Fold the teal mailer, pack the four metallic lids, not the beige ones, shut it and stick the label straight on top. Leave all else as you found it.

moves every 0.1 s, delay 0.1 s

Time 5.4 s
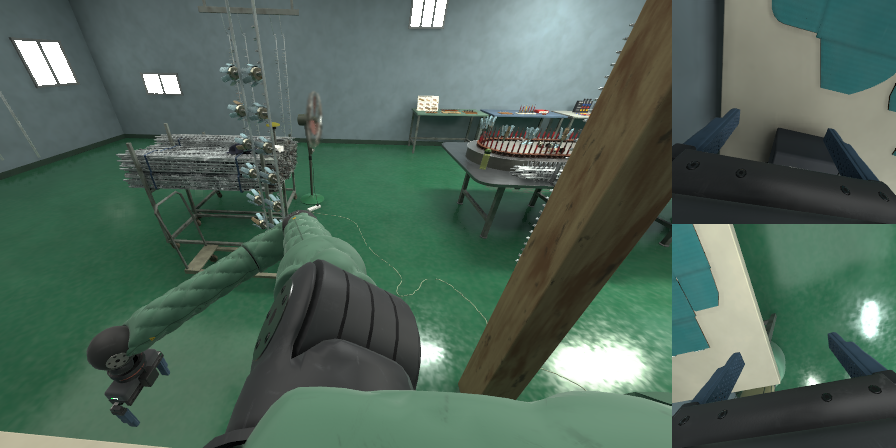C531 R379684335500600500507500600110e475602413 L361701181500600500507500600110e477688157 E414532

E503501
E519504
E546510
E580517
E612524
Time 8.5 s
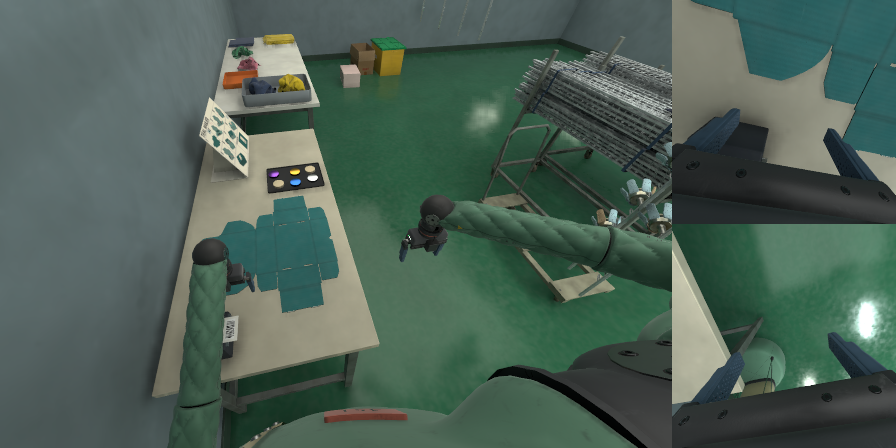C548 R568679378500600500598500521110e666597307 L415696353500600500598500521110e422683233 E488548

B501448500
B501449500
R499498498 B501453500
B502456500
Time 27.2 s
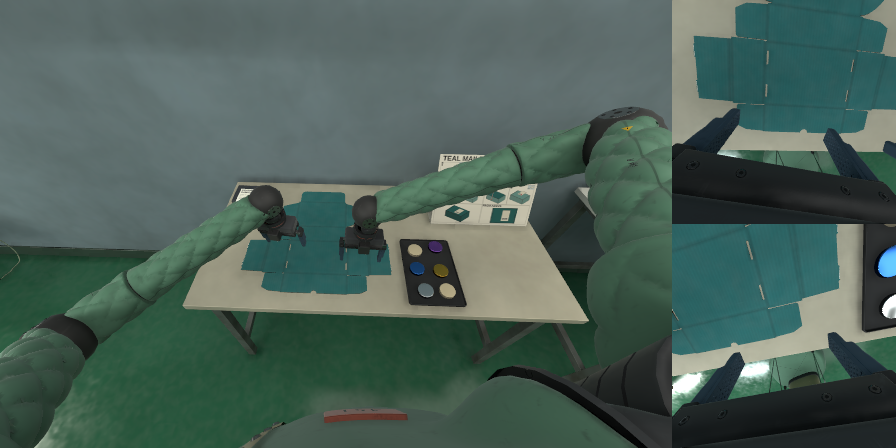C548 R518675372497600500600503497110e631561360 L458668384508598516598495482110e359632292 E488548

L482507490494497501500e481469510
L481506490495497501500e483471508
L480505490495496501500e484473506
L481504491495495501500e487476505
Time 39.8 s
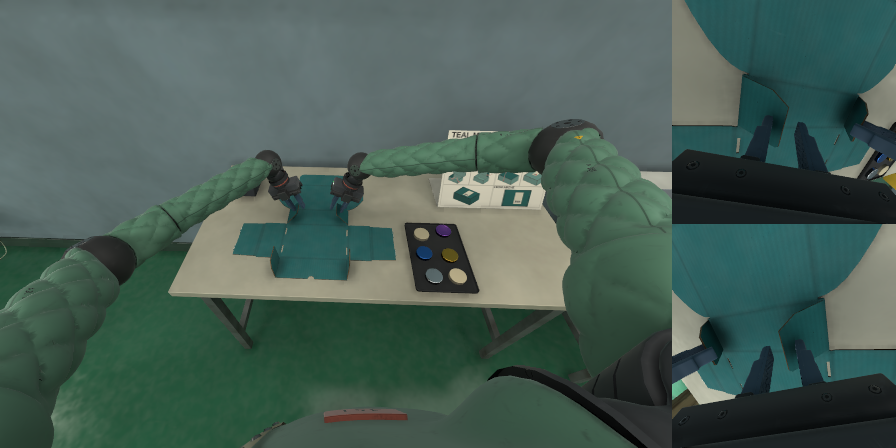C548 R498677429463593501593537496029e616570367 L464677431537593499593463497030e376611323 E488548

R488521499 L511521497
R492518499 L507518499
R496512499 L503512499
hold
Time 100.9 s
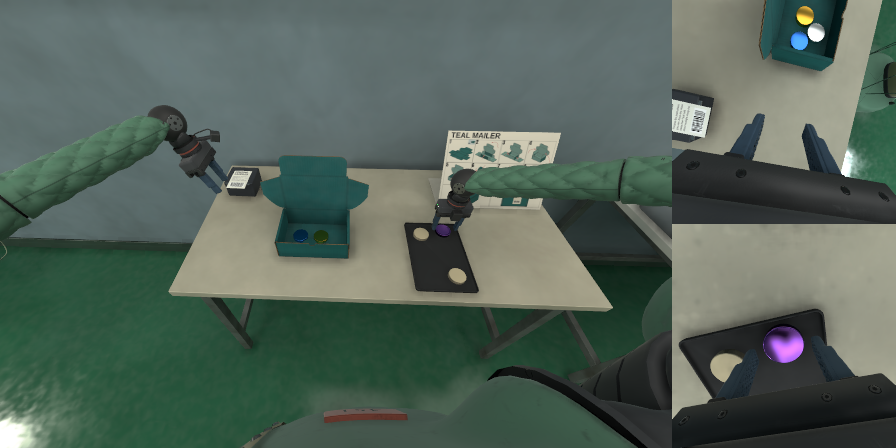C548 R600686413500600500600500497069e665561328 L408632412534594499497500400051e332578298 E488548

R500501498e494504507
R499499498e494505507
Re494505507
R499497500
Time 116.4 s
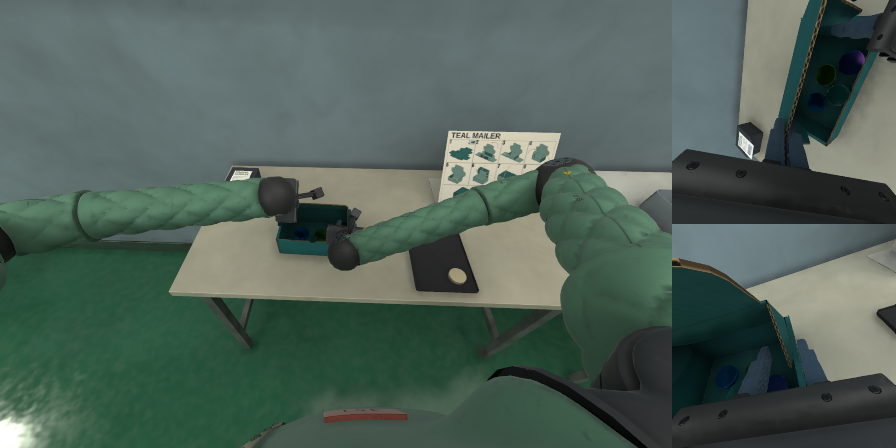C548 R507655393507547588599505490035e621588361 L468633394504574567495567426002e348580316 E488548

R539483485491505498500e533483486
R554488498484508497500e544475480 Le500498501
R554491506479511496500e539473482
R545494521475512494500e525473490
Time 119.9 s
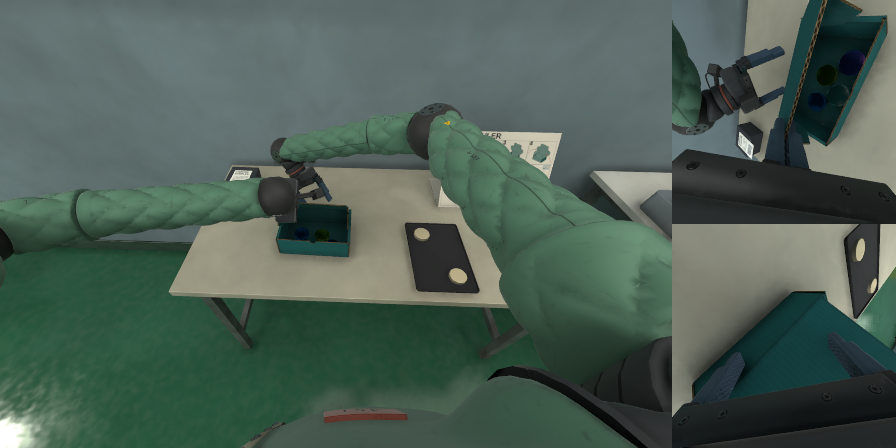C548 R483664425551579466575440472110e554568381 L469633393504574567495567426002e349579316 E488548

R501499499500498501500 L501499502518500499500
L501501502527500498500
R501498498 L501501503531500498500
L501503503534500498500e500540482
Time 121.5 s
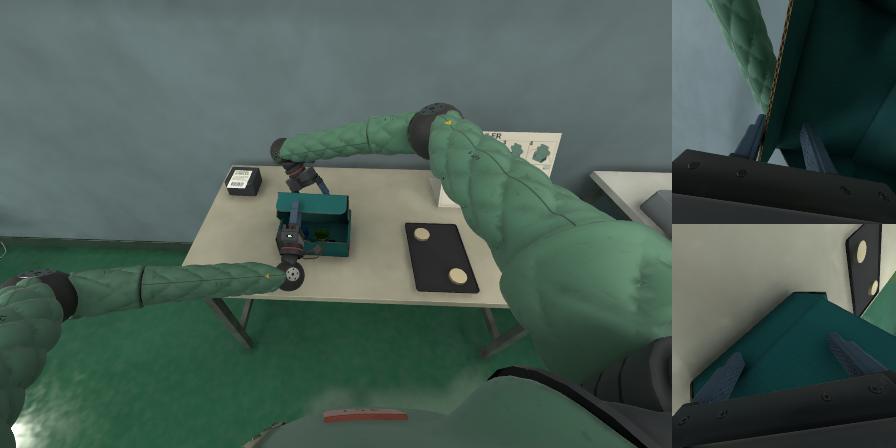C548 R483664424550580467576441473110e554568381 L469639398506461592503592539045e357614305 E488548

R501499498500503501500 L501517500490500501500
R501500496501506503500 L501530498481500502500
R501500495502508504500 L500530492471500502500e490514478
R501501494502509505500 L500526486463500502500e487523465
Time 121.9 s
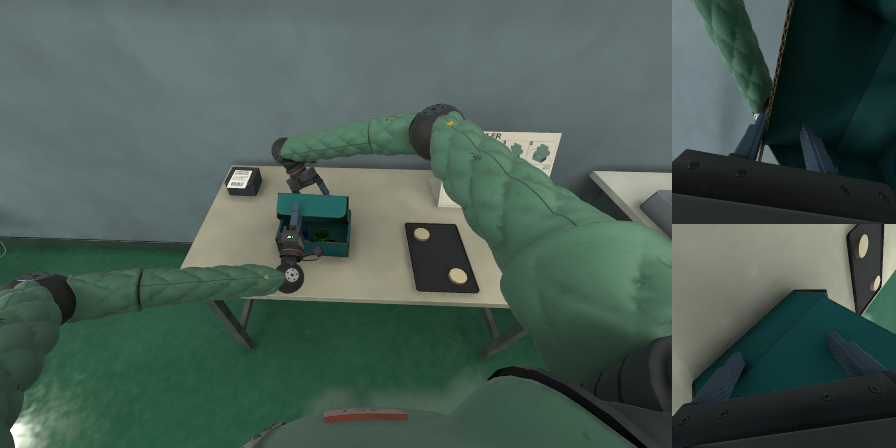C548 R482665424546581465576443468110e558569381 L469647398506478597501598522045e355617300 E488548

R501501494502509505500 L500522483460500503500e490525464
R501501495503508506500 L500518485461500503500e495510484
R501502496503507506500 L501517486462500502500e496490506
R502504496503507507500 L501517487463500502500
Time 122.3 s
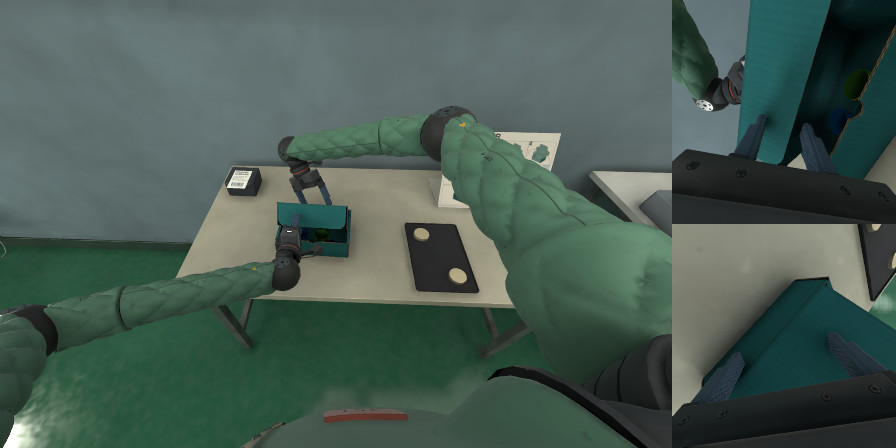C548 R482665423537585464575449458110e563570381 L469655393506526596498597474045e351623291 E488548

R501504495504507508500 L501518487466501503500
R501505495506506508500 L501519488474501502500
R501505494506505508500 L501519490486500501500
R501505494506504509500e517505497 L500520493
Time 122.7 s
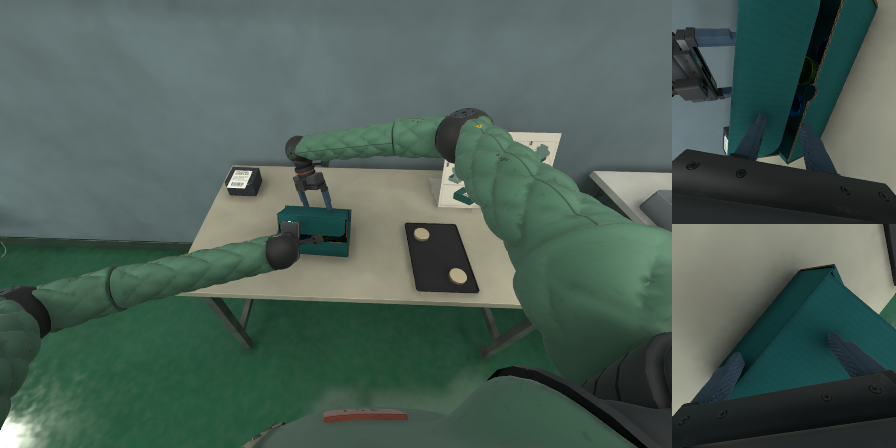C548 R482667422525591466575459447110e571570380 L468662387505566575496575434044e350615297 E488548

R501506494506503509500 L500521494503500500500
R501506495506503508500 L500508489505500500500
R500506494505505507500 L499489479e494499494
R499506493504507506500 L499472474e491491498
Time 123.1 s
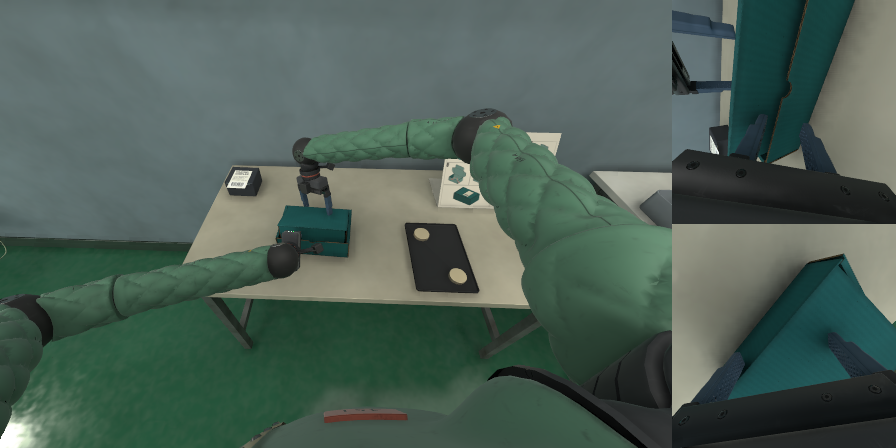C548 R482668421513595473575473440110e580570379 L468670383505566575496575434044e350619293 E488548

R499505495505508506500 L499469471e490490497
R500505496506505507500 L499476477
R500505497507502507500
R501505499505500505500 L500497497
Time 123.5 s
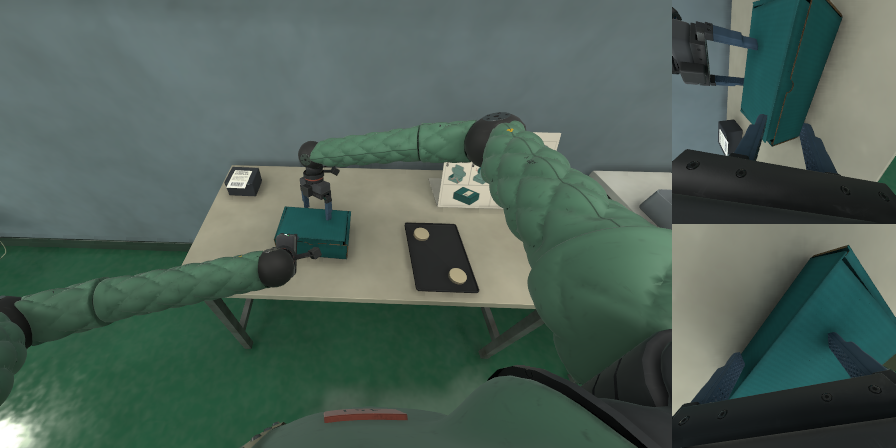C548 R482670419503597478571482432110e587572378 L467659373505565575496576435044e346616292 E488548

R501503499503500503500
hold
hold
R501501499 L498499502500500500491
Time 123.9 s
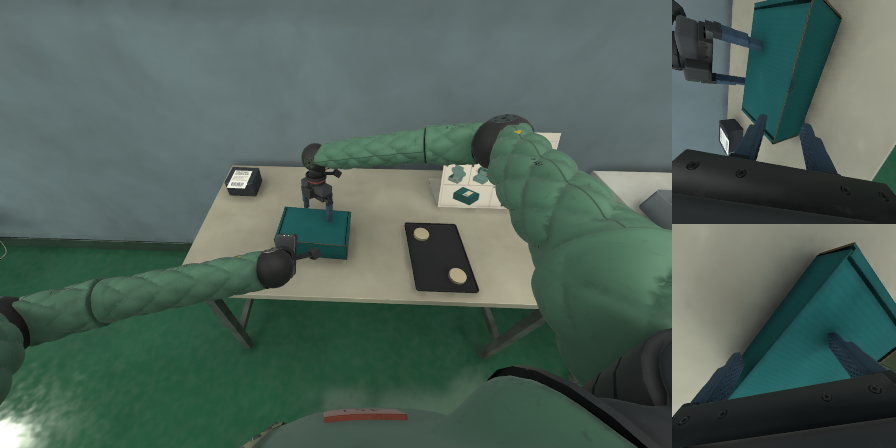C548 R482670419499598482571488431110e590572377 L467658372505565575496576435044e345616292 E488548

R501489499 L486497512
R501474498501498502460e501489502 L472494524
R503461496501488503460 L464492531503500500500
R506457493502476504460 L462491533506500500500
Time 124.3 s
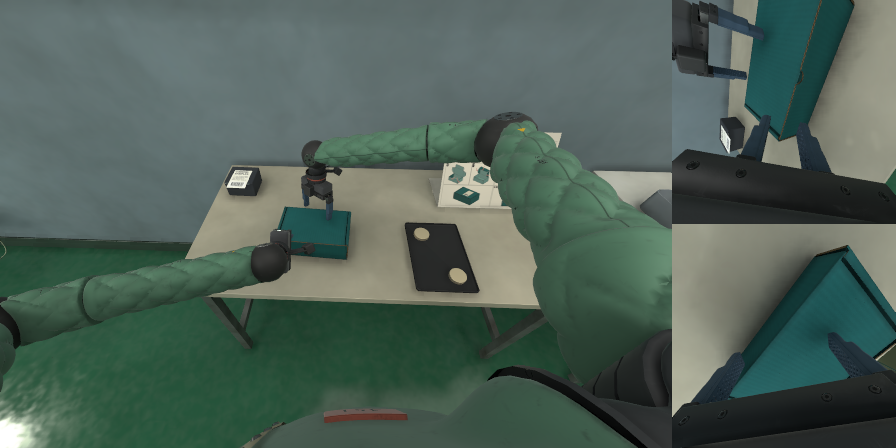C548 R482664418498598482573489433104e593567377 L460657379505565576496576435035e340610288 E488548

R507457490502470504460 L462492533507500500500e485485490
R507459490502470504460 L463491533507500500500e487486491
R507459491502470505477 L463492534508500499500e489488491
R507462492502472505500 L462492535508499499500e490490492
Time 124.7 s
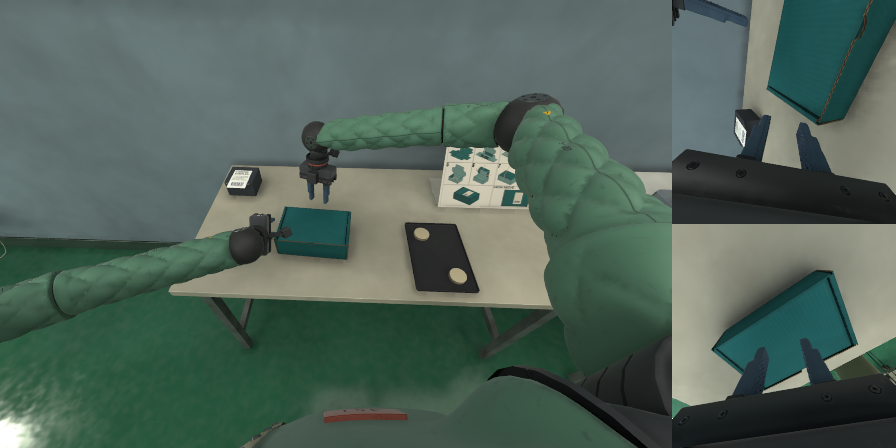C548 R484649415499599485593495464032e598560376 L445655392505559581496581441035e335605285 E488548

R505475495501483503500 L461491535508499500500
R502490497500493500500 L460491536508500500500
L460492536508500500500
L460491535508500499500
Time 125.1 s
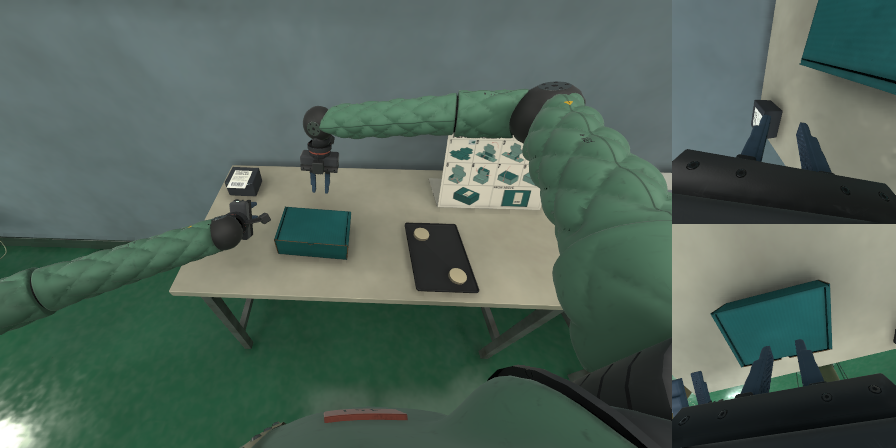C548 R486638413499599486600500490030e602556376 L427652409505548588497588452035e329601279 E488548

L460491536508499500500e499497501
L461492535507499500500
L462495536508500500500
L464500535508500500500
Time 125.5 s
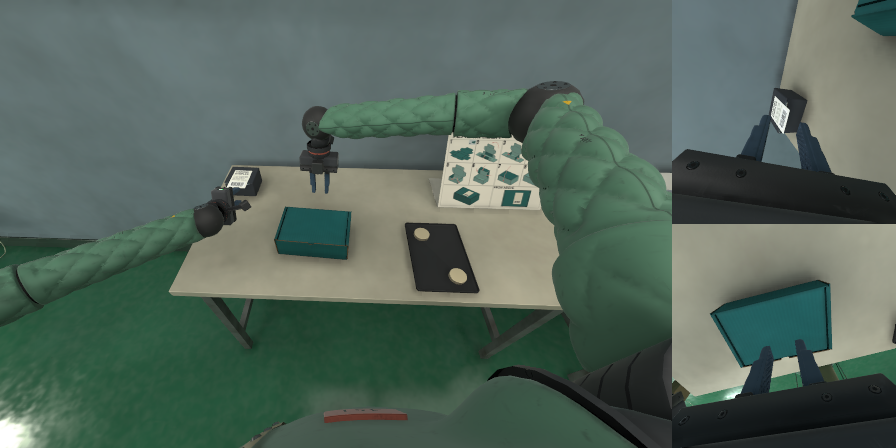C548 R486639413499599486600499490030e602556375 L412649422505540592498592461035e329600278 E488548

L470509532508500499500
L475516531507499499500
L487526523505499500500e522529511
L496531517504500500500e525531511
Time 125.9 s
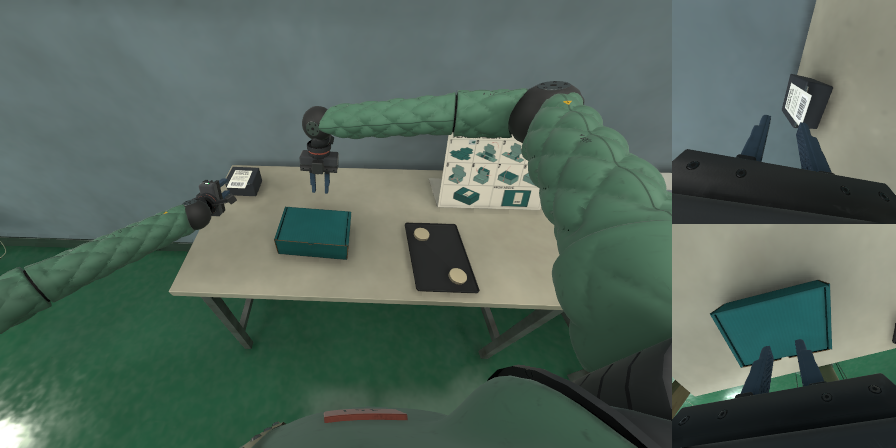C548 R486639413499599486600499490030e602556375 L398653437505529595499596471035e332606278 E488548

L502531512e525530510
L502529508e523526510
L502516504e516516509
L502505501e510508508
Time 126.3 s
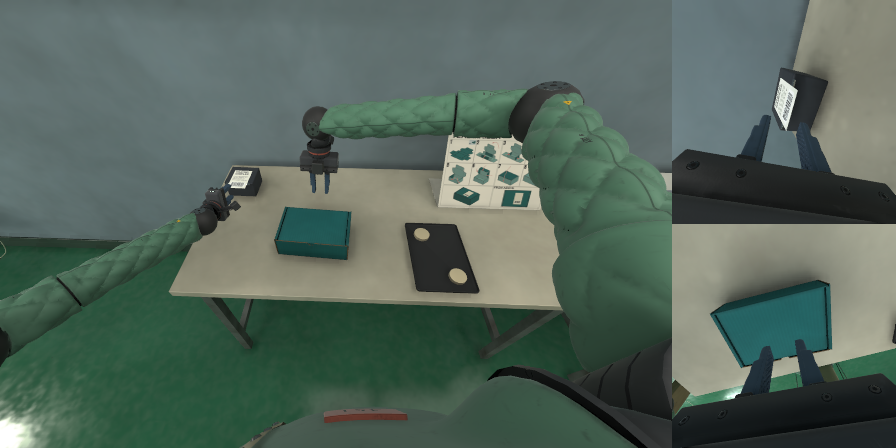C548 R486639413499599486599499490030e602556375 L396667443505526596499597474035e340618280 E488548

Le506503507
hold
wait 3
L502497499
hold
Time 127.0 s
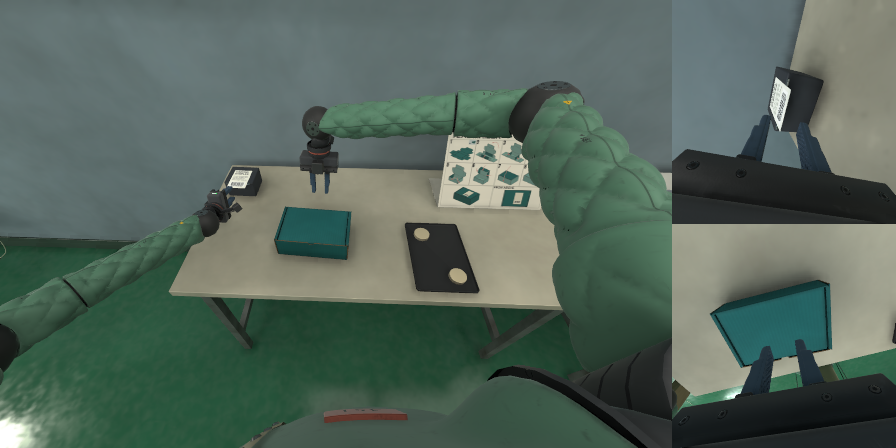C548 R486639413499599486599499490030e602556375 L397667444505526596499597474035e340618280 E488548

hold
hold
hold
L501503520
L502508538
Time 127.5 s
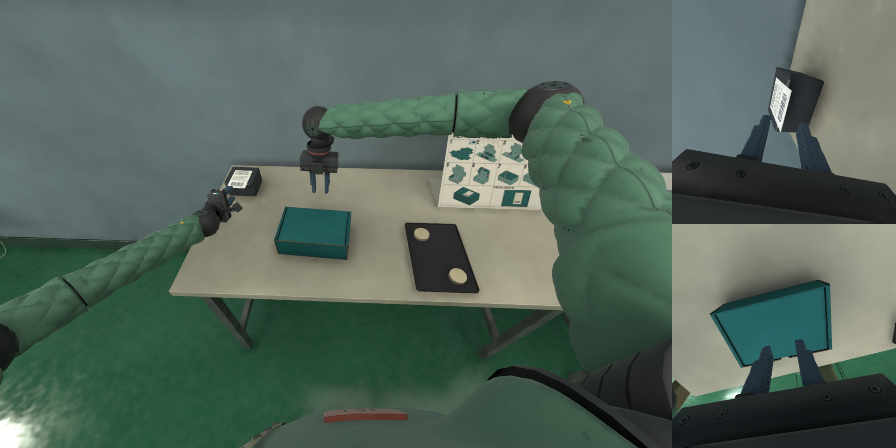C548 R486639413499599486599499490030e602556375 L397667444505526596499597474035e342618283 E488548

L504507540
L502504529
L501500514
L501498503
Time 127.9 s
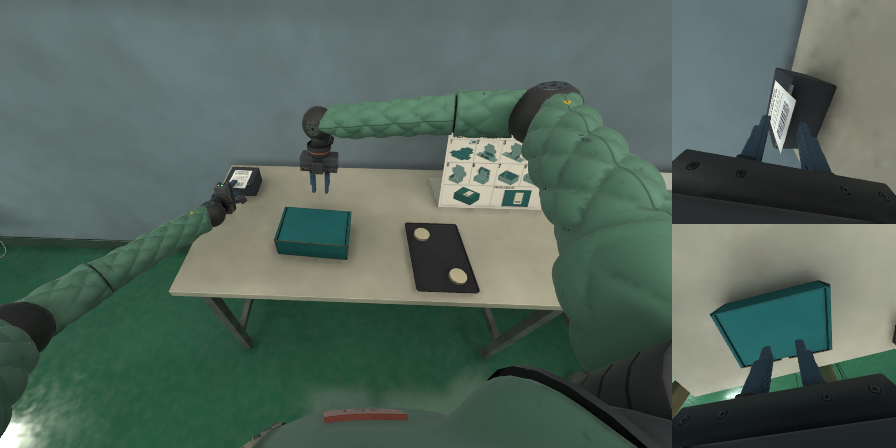C548 R486639413499599486599499490030e602556375 L397671458505526596499597474035e349620291 E488548

hold
L501497498500500500465
hold
hold
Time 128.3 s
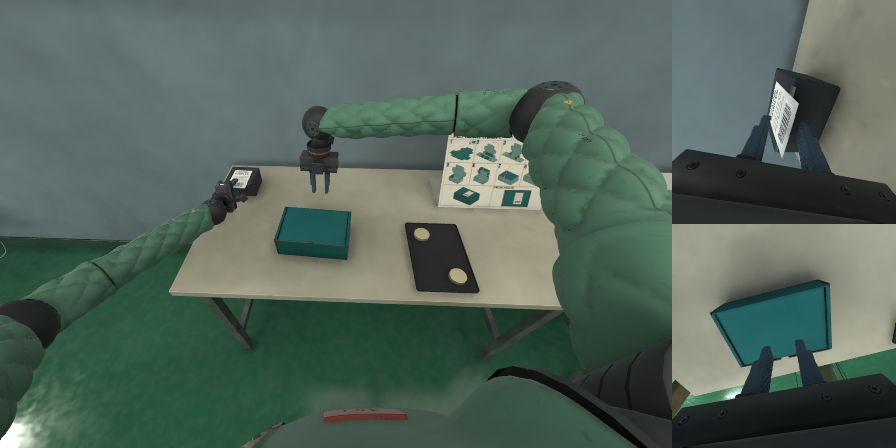C548 R486638413499599486600500490030e602555375 L397670459505526596499597474035e350620292 E488548

L501499500
hold
R501499499
L501501499
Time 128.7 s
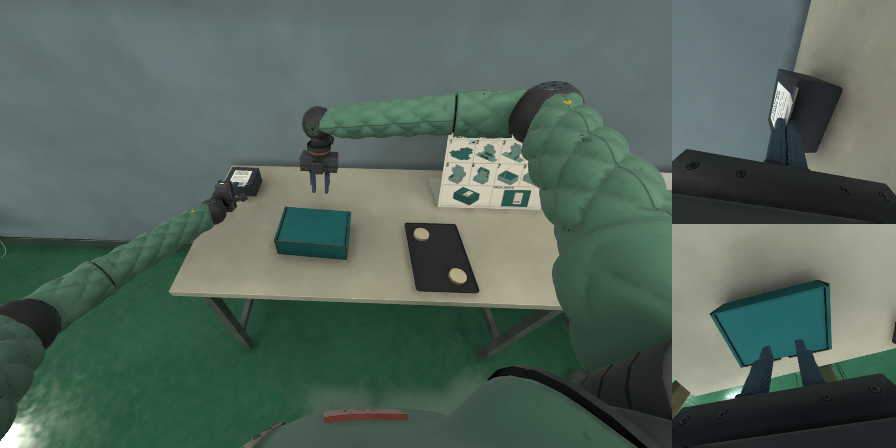C548 R486639413499599486599500490030e602556375 L397670459505525597499597475000e350621292 E488548

L500495497
L500487495
L500472490e488480504
L500459487e483473503
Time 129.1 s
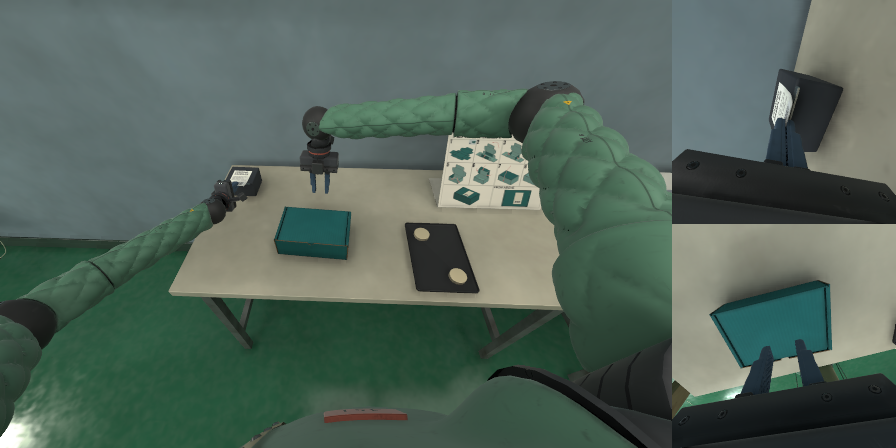C548 R486639413499599486599499490030e602555375 L397667458505526596499597474000e346616291 E488548

L502453486501500500500e483472502
L507454486
L520465481502501500500
L533479475
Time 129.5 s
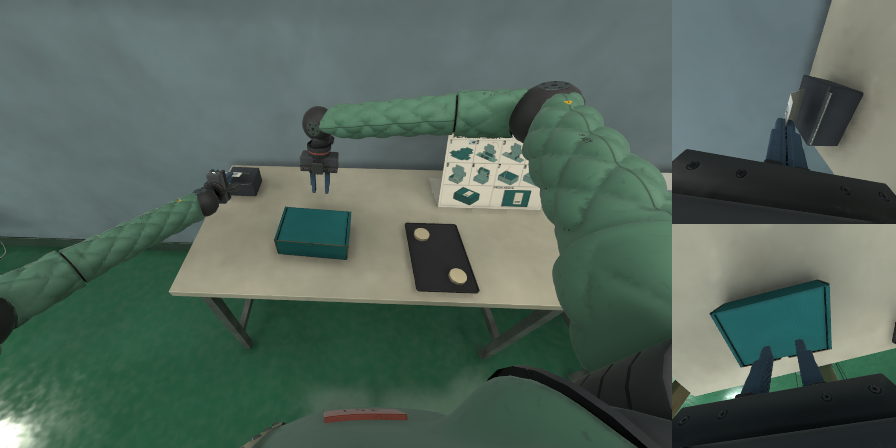C548 R486639413499599486599500490030e602556375 L399649452505525597499597475000e338606289 E488548

L541492471502501500500
L545496471
L547502469502501500500e511517501
L546500470
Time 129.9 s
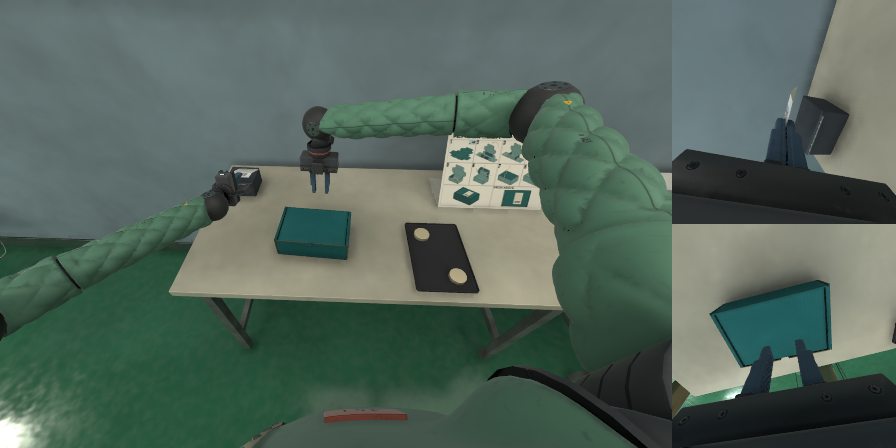C548 R486639413499599486599499490030e602556375 L416646441506523597499597477000e339611286 E488548

L547503469502501500500
L547502470
L547502470502501500500
L548502469e518520505
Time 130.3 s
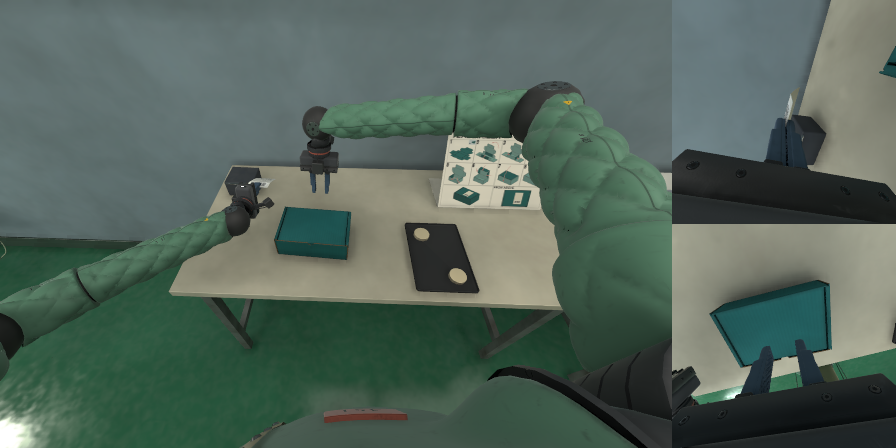C548 R486639413499599486599500490030e602556375 L435647428507521598499598479000e344618285 E488548

L547503468e518519505
L546501470502500500500e520520506
L546502470502501500500e522521505
L546503470502501500500e523522505
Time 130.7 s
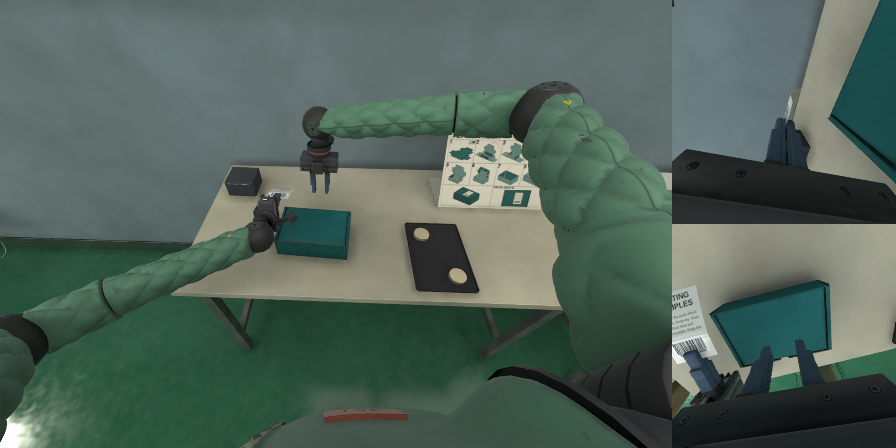C548 R486639413499599486599500490030e602556375 L454649416508518598498598482000e351626286 E488548

L543502471502501500500e523521504
L541502472e523520504
L538500474502500500500e523518505
L535502476502500499500e522517504
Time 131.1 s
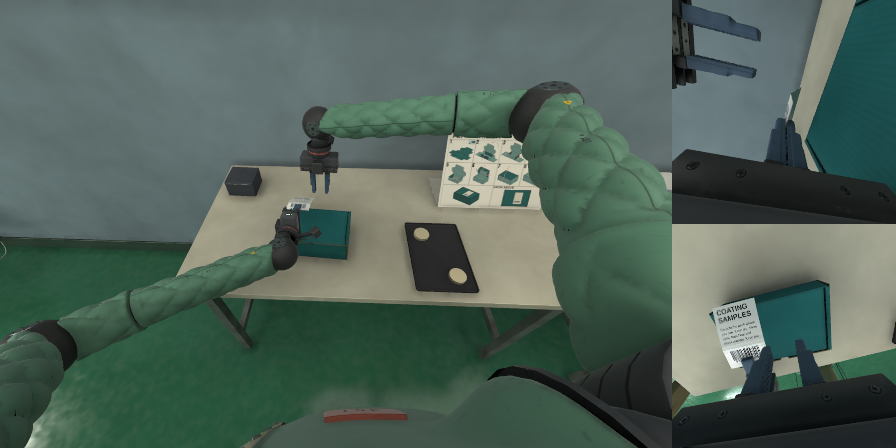C548 R486639413499599486599500490030e602556375 L470650406509517598498599483000e357633287 E488548

L531502479502501499500
L526501482
L515499489501501500500
L505498496
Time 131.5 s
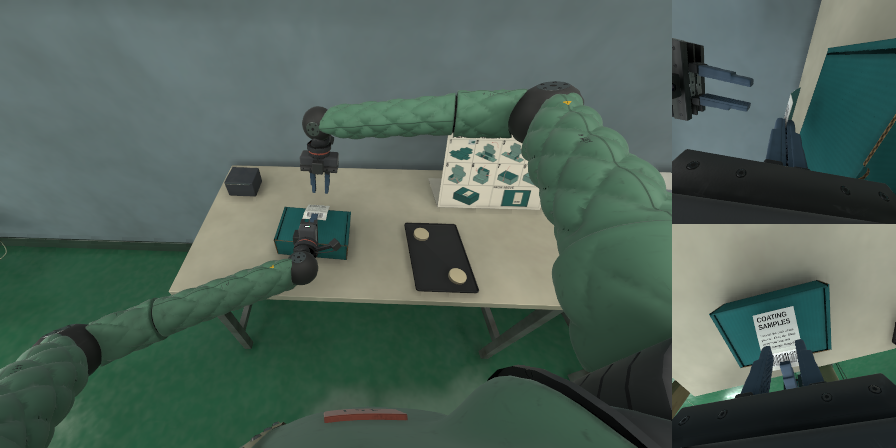C548 R486639413499599486599500490030e602556375 L483651397510514598499599486000e365640288 E488548

hold
hold
hold
hold
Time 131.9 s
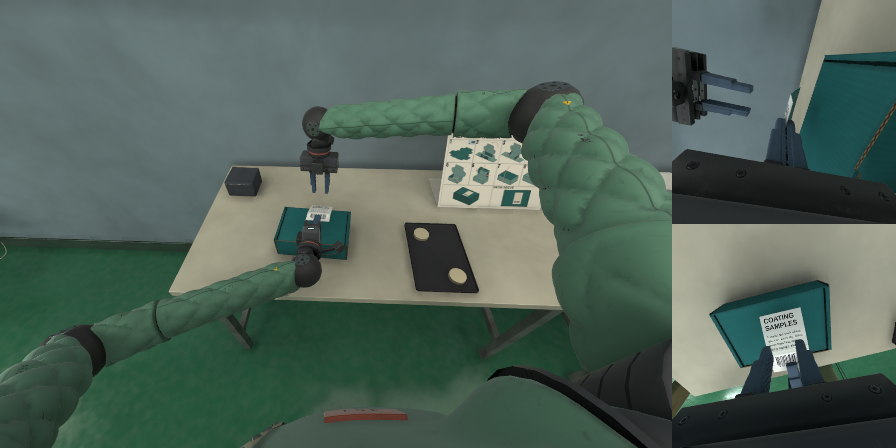C548 R486639413499599486599500490030e602556375 L484651396510514599499599486000e366640288 E488548

L499499499
L498499498
hold
hold
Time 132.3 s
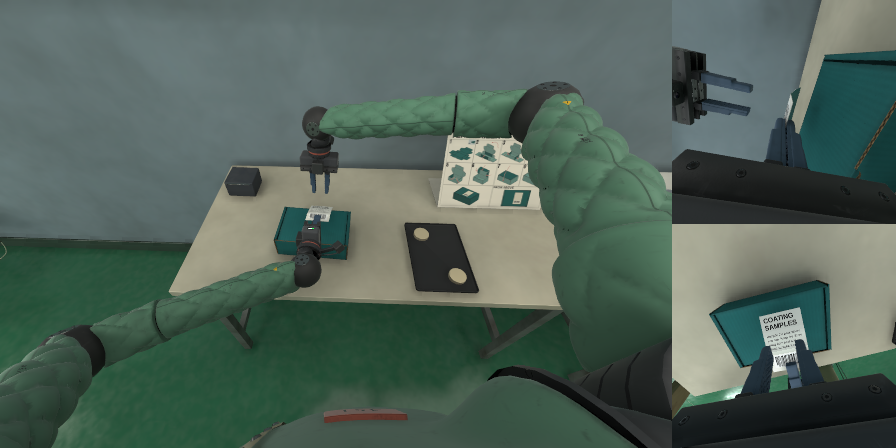C548 R486639413499599486599500490030e601556375 L484651396510514599499599486000e365640287 E488548

hold
R500520499 L500511499
R500542499500500501500e488526502 L500523499
R500552498e488530501 L500523498
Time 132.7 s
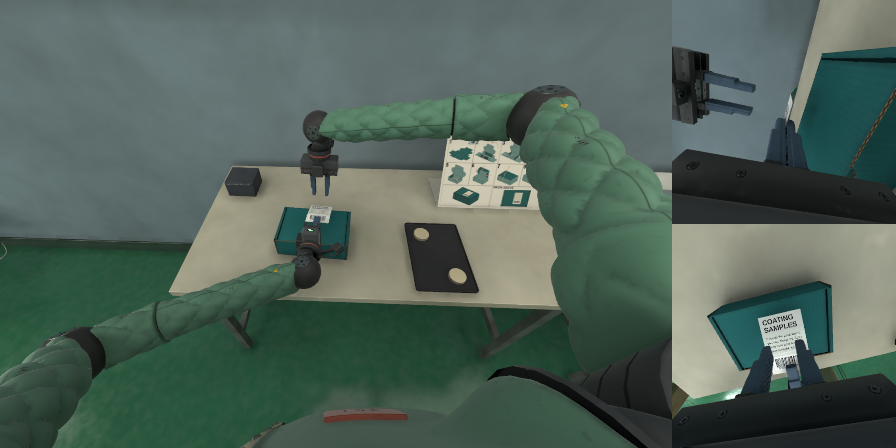C548 R486644414499599486599500490030e601557376 L484655396510514598499599486000e365641287 E488548

R499547499e487526501 L499516497
R499538498 L500511496
R500530499 L500509495
R500521499 L500505496
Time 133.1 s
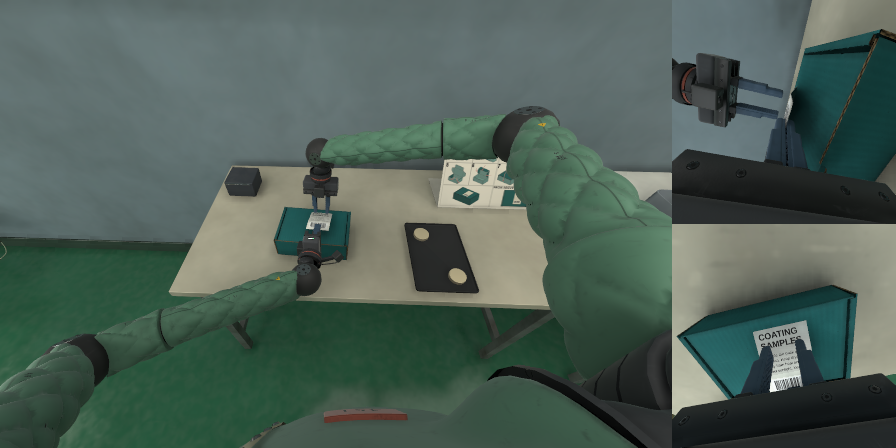C548 R486665413498599486600500490030e598569375 L484662395510514599499599486000e367644283 E488548

R500514498
R500507499
R500504499 L499498499500500500513
R500504500
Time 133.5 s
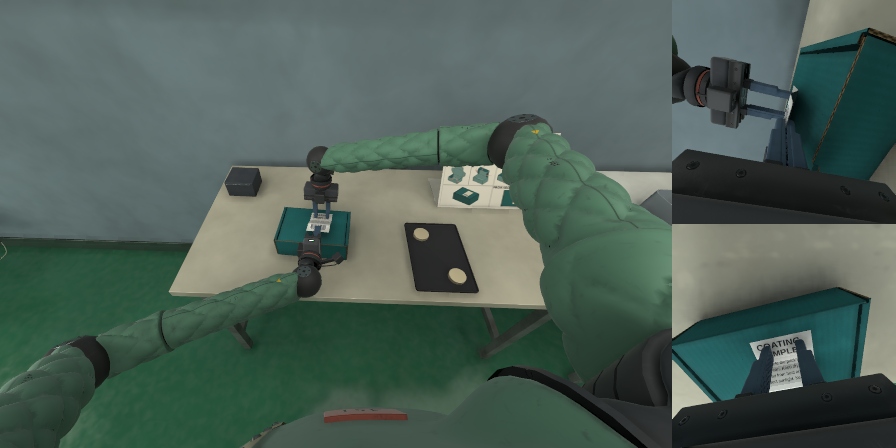C548 R486669413498599486599500490030e597571375 L484663396510514598499599486000e367644284 E488548

hold
hold
L499498497
L498497488e496499498
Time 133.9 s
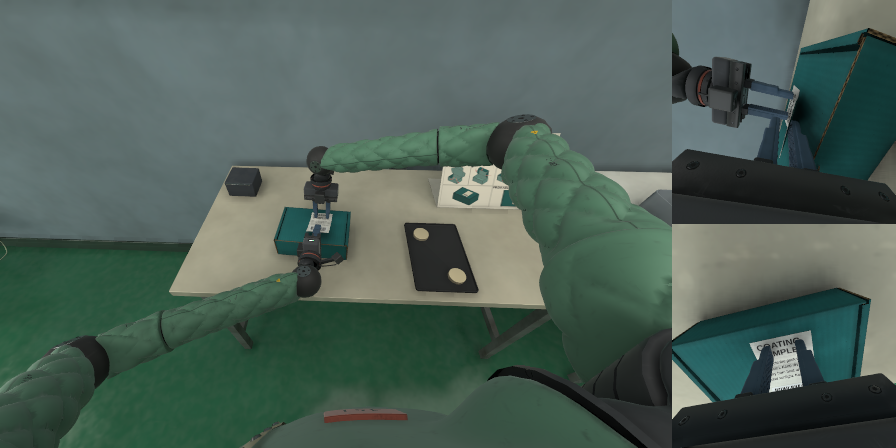C548 R486669414498599486599500490030e597571376 L484663396510514598499599486013e367644284 E488548

L498497476e493500492
L497497468e491502486
L496500467499500500500e491503485
L497510476493500501500e494500493
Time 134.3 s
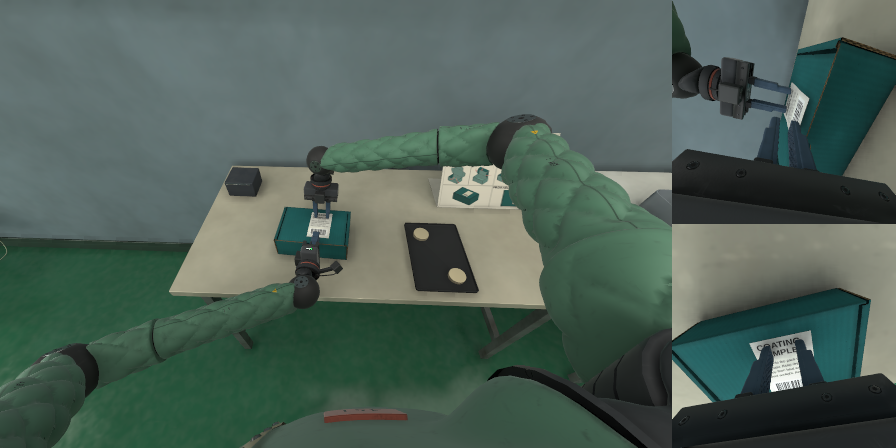C548 R486669414498599486599500490030e597571376 L483662386510514598499599486013e364644280 E488548

L498521489486500502500
R500503498500500500500 L499526496482500502500
L500525496482500502500
L500515500488500501500
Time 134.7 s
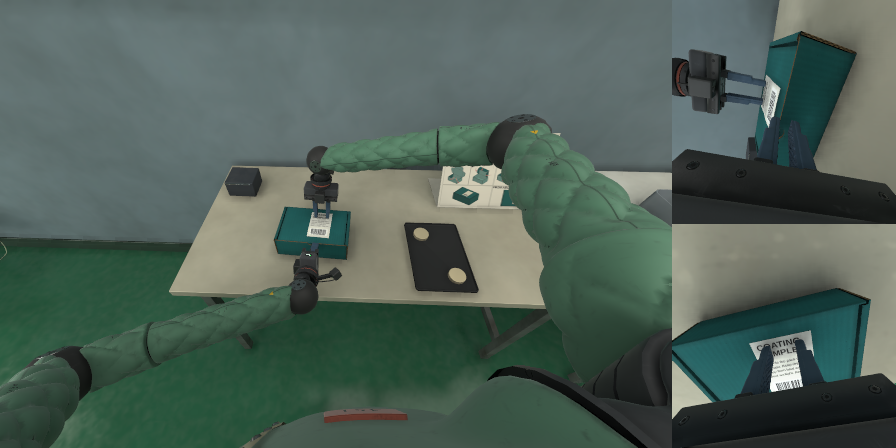C548 R486668414498599486599500490030e597571376 L482672381510537593496593464013e362644279 E488548

L500505504
L500500504
hold
hold
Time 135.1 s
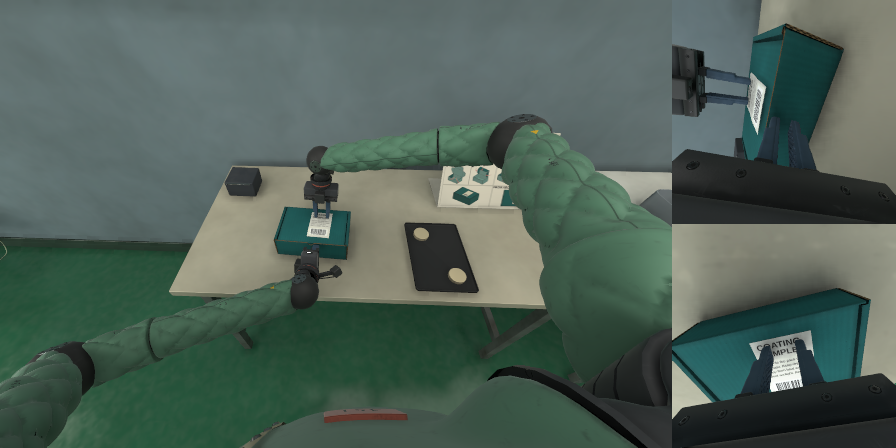C548 R486668414498599486599500490030e597571376 L482674382509540591496591460013e363643281 E488548

R499504491
R498504483e498503500
R497504475e498503500
R497504469e500505499
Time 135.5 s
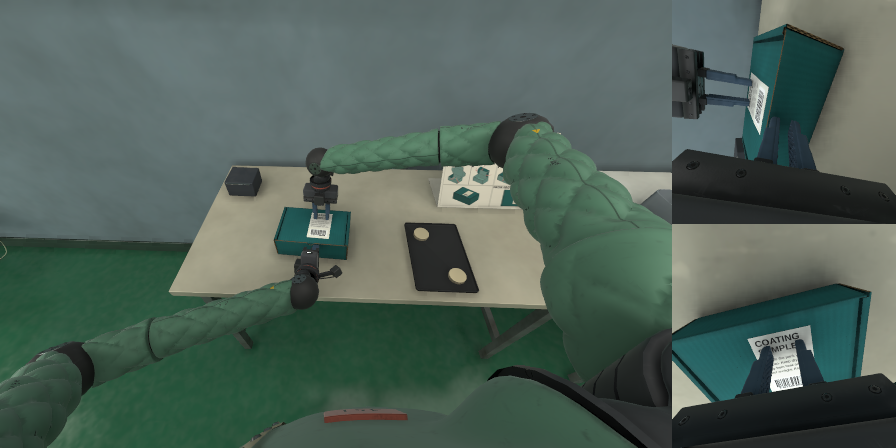C548 R485669409499599487599500490030e598570375 L482674381509540591496592460013e363643280 E488548

R496504467
R497504468
R497504470
R497504472 L500499502
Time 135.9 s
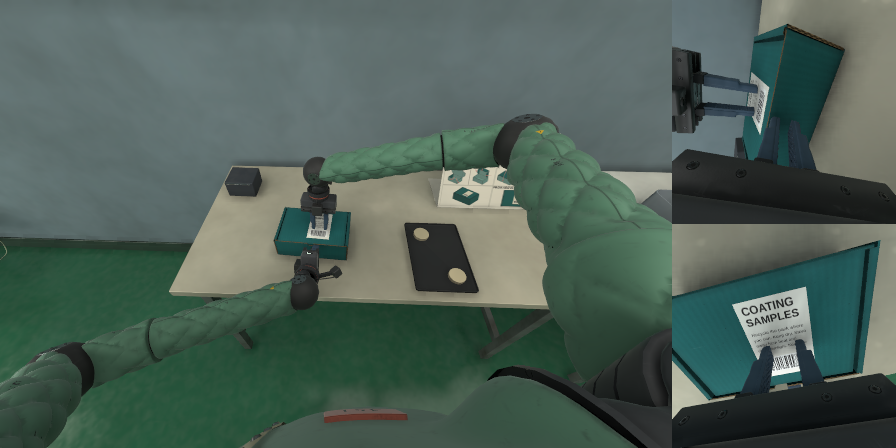C548 R484669399498599487599500490030e600571375 L482674382509540591496592460013e363643280 E488548

R497504480
R498503484
R499503490
hold
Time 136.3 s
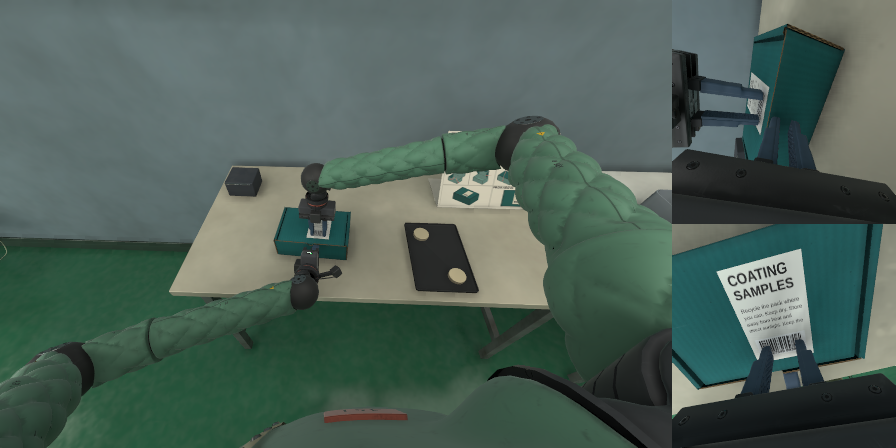C548 R484669393499599487599500490030e601572374 L482674382509540591496592460013e363643280 E488548

hold
hold
R500489497e497495502 L499494486
R500473497499500500540 L495488473499499500540
R501458498501500500540 L485477474495496497540e485492493
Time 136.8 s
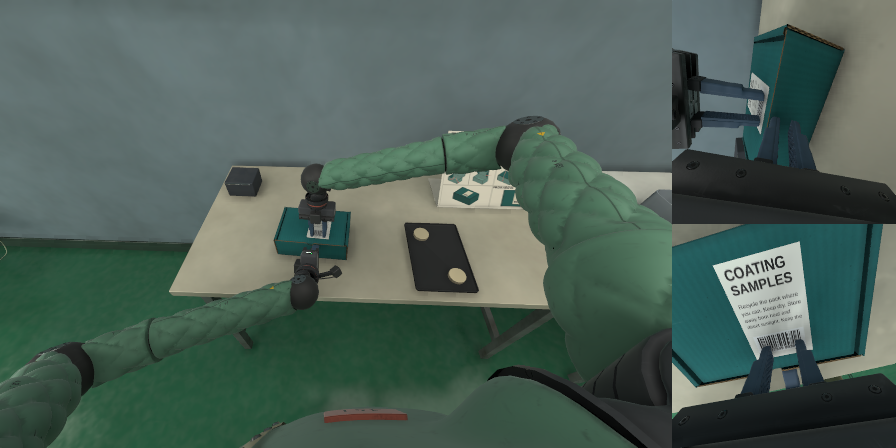C548 R484668392499599486599500490030e601571374 L482673380509540591496592460013e362643279 E488548

R503454496502500500540 L475468484490492493540e482485499
R505453495502500500540 L469463491488491491540
R506453494502500500534 L466463494487490491526
R513455491502500500500e514479496 L461465496487490492500
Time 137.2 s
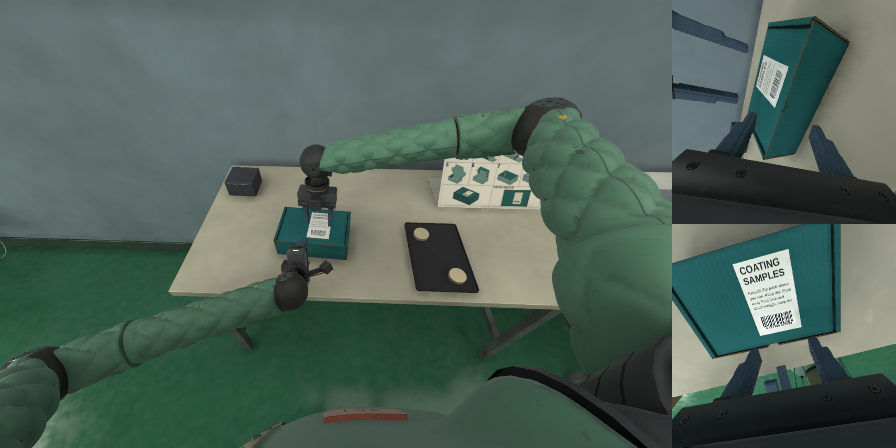C548 R485648391498599489599501490070e607559374 L471660372505552585509585448085e352636276 E488548

R521459486502500499500e520478493 L459468498487490492500
R529466480502500499500e529483488 L456470501488490492500
R535474476502500500500e534488484 L453472503488490492500
R540482473502500500500e537491481 L451475504488491492500
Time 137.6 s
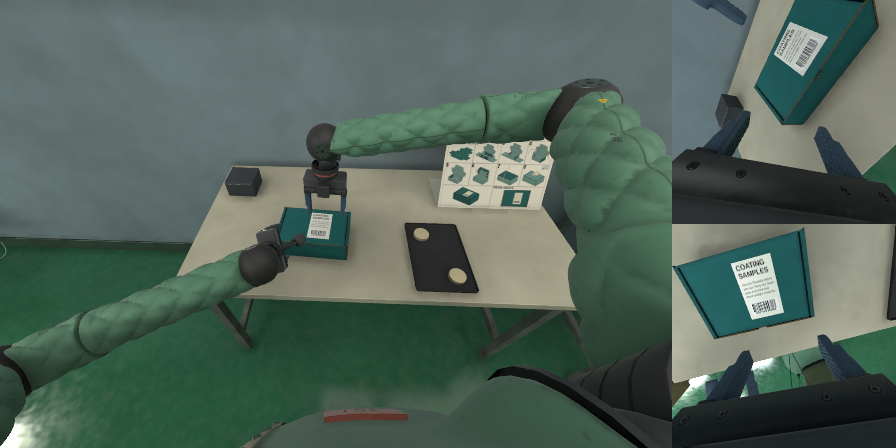C548 R493634386499600492600500490085e616553370 L456649371501565576525573437085e345629274 E488548

R542485472502500499500 L451476505487491491500
R541486473502500499500 L452475506487490491500
R538487474502500500500 L455477505487490492500e481472492
R536489475502500500500 L458479504487490492500e483474494
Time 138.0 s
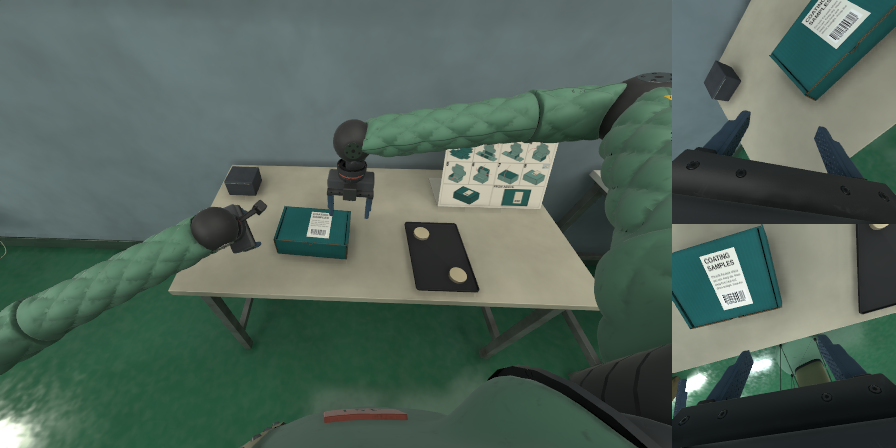C548 R510626375499600496600500490085e633547361 L436638374500578563543557430085e333617270 E488548

R533489477502500499500 L462481503487490492500
R527492482502500499500 L470485501488490492500
R521492486502500499500 L475487501488491492500
R511495492 L486493500492494495500
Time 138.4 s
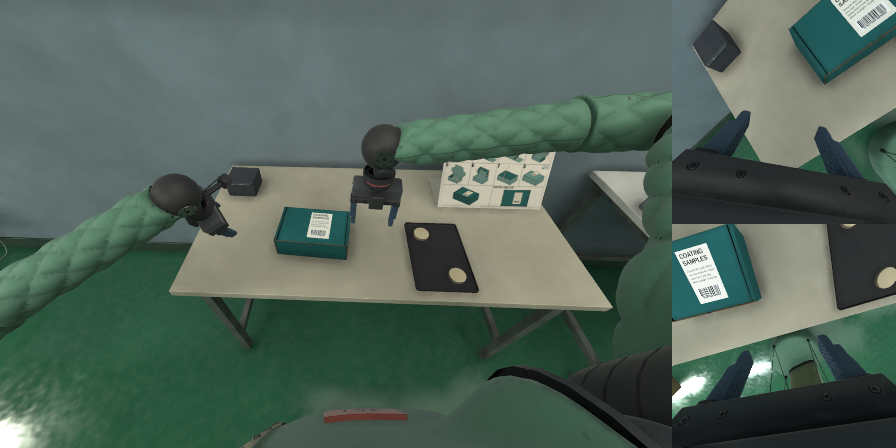C548 R523623366499600499599501490085e647546351 L420631376502588548559538428085e326608267 E488548

hold
R500499499
hold
hold
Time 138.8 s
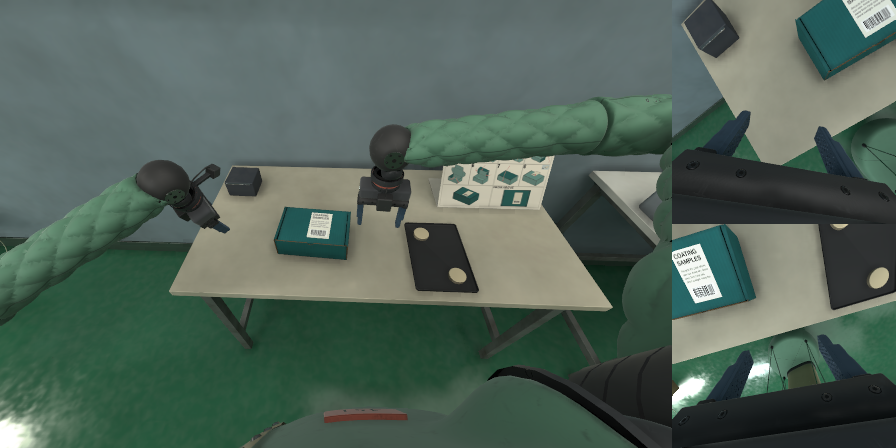C548 R526622365500600500600500490085e649546348 L416629376504591542564530429085e326606267 E488548

hold
R500498498 L501499498
R499499498 L501499498
hold
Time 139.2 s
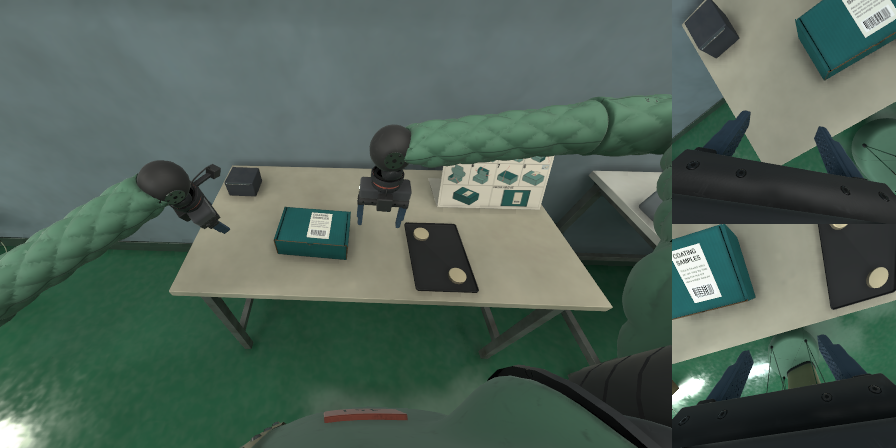C548 R526622364500600500600500490085e649546348 L417630376504591542564530429085e326606267 E488548

hold
hold
hold
hold
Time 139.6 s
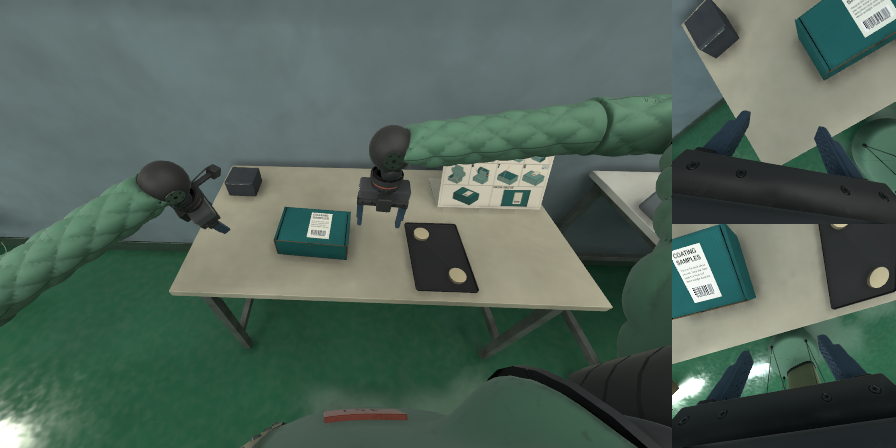C548 R526622364500600500600500490085e649546348 L417630375504591542564530429085e326606267 E488548

hold
hold
hold
hold
